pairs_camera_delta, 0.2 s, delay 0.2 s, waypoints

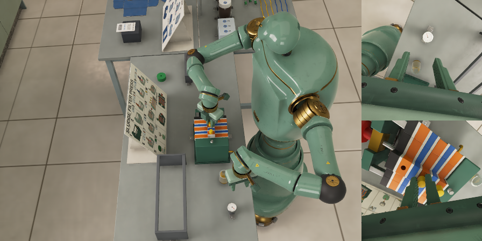R 136 12 1689, 9 57 82, 71 54 -45, 15. L 230 254 1451, 7 58 81, -96 26 -10, 46. Base. Camera 1584, -7 -58 -81

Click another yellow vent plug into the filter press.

R: position x=+0 y=+2 z=+3 rotation rx=+0.7 ry=-0.1 rz=+0.1 grip=-15 | L: position x=+0 y=+0 z=+0 rotation rx=+0.1 ry=+0.2 rz=+0.2 | base forward=+0 left=+0 turn_left=+0.0
